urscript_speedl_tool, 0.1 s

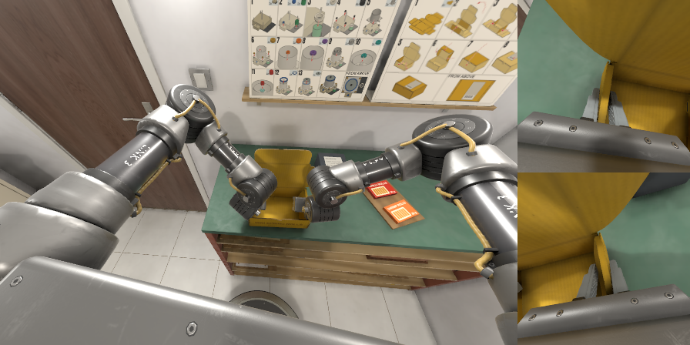R 175 588 347, 2 83 56, 100 2 -7, 23. L -26 598 361, 4 84 53, 100 0 -8, 17. Base. Camera 626, 0 76 65, 100 0 0

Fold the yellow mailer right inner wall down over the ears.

speedl(in_tool([0.000, 0.001, 0.010, 0.06, 0.00, 0.04]), a=5) # right
rq_move(226) # right
speedl(in_tool([0.000, 0.000, 0.000, 0.00, 0.00, 0.00]), a=5) # left
rq_move(216) # left
set_base([0.000, 0.000, 0.00])
